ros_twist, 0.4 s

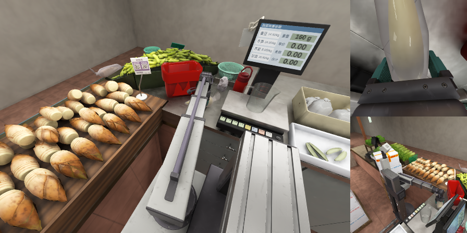R 170 -645 52, 0 0 -100, 78 -62 0, 80. Base. Head -62 46. Camera -7 98 648, 33 -62 -71, -88 -47 0

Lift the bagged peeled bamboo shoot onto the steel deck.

twist: {linear: {x: 0.000, y: 0.000, z: -0.001}, angular: {x: 0.00, y: 0.00, z: 0.00}}
gripper: {position: 0.092}
cmd_vel: {linear: {x: 0.000, y: 0.000}, angular: {z: 0.000}}
head: {pan: 0.00, tilt: 0.00}
